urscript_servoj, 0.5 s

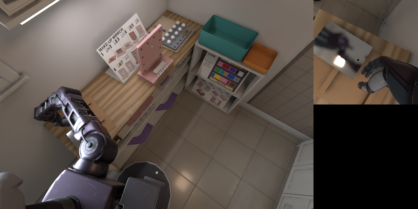R joints 78 36 -117 62 92 -67 -21, 478 -300 885, -49 -59 -64, 41 50 -76, 19, tips 13 23 105, 20 55 105, 5 55 105, -9 34 55, -18 32 50. Torso joints 781. Base. Camera -153 -137 1817, 16 -40 -90, -95 -30 -4
servoj([1.3544, 0.6255, -2.0421, 1.0885, 1.5983, -1.1693, -0.3639])
rq_move(195)
set_thumb([0.013, 0.023, 0.105])
set_index([0.020, 0.055, 0.105])
set_middle([0.005, 0.055, 0.105])
set_ring([-0.009, 0.034, 0.055])
set_little([-0.018, 0.032, 0.050])
set_torso([0.781])
set_base([0.000, 0.000, 0.0000])

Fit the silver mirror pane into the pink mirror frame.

servoj([1.3717, 0.7073, -2.0070, 1.1987, 1.5596, -1.1029, 0.0278])
rq_move(173)
set_thumb([0.013, 0.020, 0.105])
set_index([0.020, 0.059, 0.105])
set_middle([0.005, 0.058, 0.105])
set_ring([-0.009, 0.034, 0.056])
set_base([0.000, 0.000, 0.0003])
